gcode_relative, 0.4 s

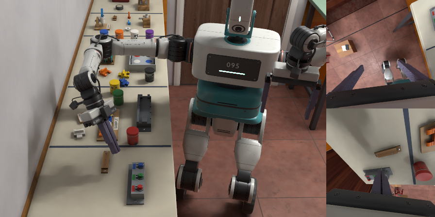R 532 -351 87, 29 47 -83, -95 27 -18, 2. L 397 190 264, 0 0 -100, 0 -100 0, 128. Base. Camera 1429 26 1008, -77 -18 -61, -24 97 2

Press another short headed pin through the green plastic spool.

T1 G91 G1 X17.4 Y63.9 Z-1.6 A-30.0 B0.6 C7.0 S0.0
